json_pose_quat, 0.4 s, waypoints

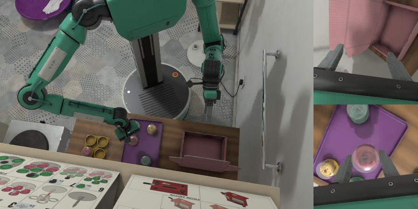R 495 -274 100, 33 6 -94, 16 -99 -1, 52. L 572 85 315, 67 -32 -67, -60 29 -75, 86. Base. Camera 870 -200 1380, -37 8 -92, 36 93 -6
{"right": {"position": [0.495, -0.274, 0.100], "rotation": [0.017, -0.982, -0.080, -0.172], "gripper": 0.052}, "left": {"position": [0.572, 0.085, 0.315], "rotation": [0.220, -0.487, 0.772, -0.344], "gripper": 0.086}, "base": [0.000, 0.000, 0.000]}

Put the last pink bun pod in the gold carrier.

{"right": {"position": [0.420, -0.425, 0.091], "rotation": [0.025, -0.978, -0.119, -0.171], "gripper": 0.044}, "left": {"position": [0.573, 0.086, 0.315]}}
